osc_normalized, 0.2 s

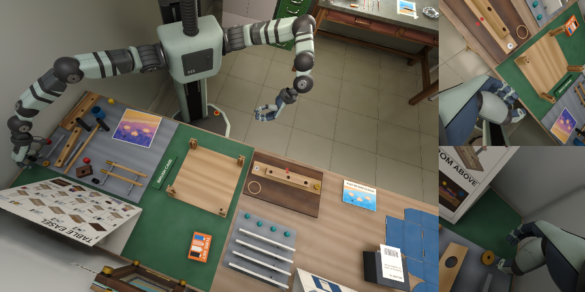R 274 -813 70, -1 1 -100, 56 -83 -1, 35, tips 12 16 104, 20 64 105, 5 64 105, -8 34 55. L 474 139 244, -32 -91 -28, -39 -14 91, 20, tips 12 -23 105, 18 -55 105, 3 -55 105, -10 -56 102. Base. Camera 855 -200 962, -38 18 -91, 36 93 3

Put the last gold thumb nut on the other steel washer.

[-0.002, 0.003, -0.017, 0.000, 0.000, 0.000, 0.12, 0.000, 0.000, 0.000, 0.000, 0.000, 0.000, 0.000, 0.000, 0.000, 0.000, 0.000, 0.000, 0.000, 0.000, 0.000, 0.000, 0.000, 0.000, 0.52, 0.000, 0.000, 0.000, 0.000, 0.000, 0.000, 0.000, 0.000, 0.000, 0.000, 0.000, 0.000, 0.000, 0.000, 0.000]
